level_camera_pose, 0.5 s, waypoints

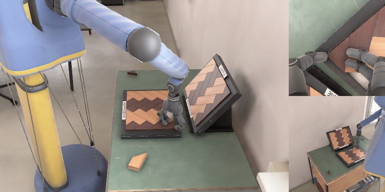R 144 1034 1259, 0 100 1, -73 0 68, 45, tips 0 -35 159, 15 32 160, -15 32 160. Base. Camera 1094, 0 55 83, 100 0 0
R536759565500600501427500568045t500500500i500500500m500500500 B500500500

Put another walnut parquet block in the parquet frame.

R536755564500600501427500568047t500499501i500501500m500501500
